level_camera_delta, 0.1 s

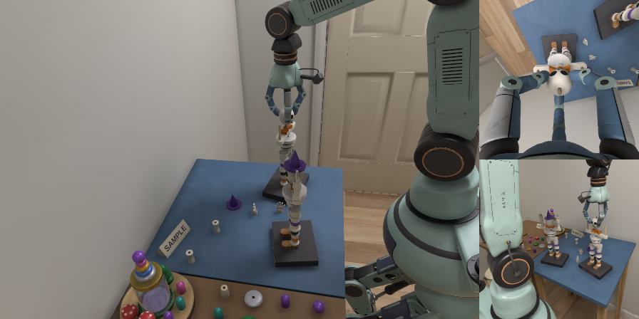R 92 472 856, 1 100 -1, -88 1 -48, 35, tips 0 -25 146, 23 13 146, -22 13 146. Base. Camera 1549, -5 59 81, 100 8 0

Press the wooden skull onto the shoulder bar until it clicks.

R499509500500500500485t500519492i475487487m522485488
